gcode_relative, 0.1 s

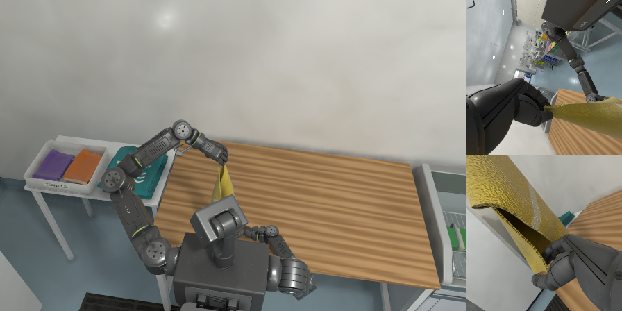R 425 19 165, -56 81 -15, 82 57 1, 28, tips 13 18 104, 17 58 106, 3 59 105, -10 59 102, -23 63 92. L 481 54 573, 30 -41 -86, 52 83 -21, 1, tips 13 -32 105, 18 -48 106, 3 -43 105, -11 -40 103, -23 -42 92. Base. Camera -511 -95 1651, 69 7 -72, 14 -99 3

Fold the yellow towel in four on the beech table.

T1 G91 G1 X-0.3 Y0.7 Z0.4 A0.0 B0.0 C0.0 S20.5
T1 M100 (thumb) 0.0 2.1 0.0
T1 M100 (index) 0.0 -1.6 0.0
T1 M100 (middle) 0.0 -1.4 0.0
T1 M100 (ring) 0.0 -1.8 0.0
T1 M100 (little) 0.0 -1.1 0.0
T2 G91 G1 X0.0 Y0.0 Z0.0 A0.0 B0.0 C0.0 S0.3
